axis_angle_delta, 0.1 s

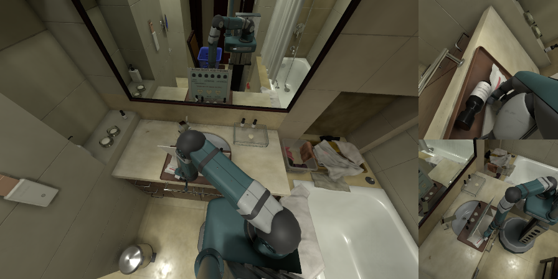R 340 411 810, 19 -10 -98, 31 95 -4, 44, tips 15 6 124, 15 87 126, 6 44 74. Base. Head 8 55. Camera 12 184 1754, 57 8 -82, 14 -99 0

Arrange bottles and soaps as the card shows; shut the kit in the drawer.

position: 0.1 -1.0 0.3; rotation: 0.01 0.03 -1.00 0.9; gripper: 4.3; thumb: 0.0 0.0 0.0; index: 0.0 -0.2 0.1; middle: 0.0 -0.1 -0.1
base: 0.0 0.0 0.0
head: 0.0 -0.1
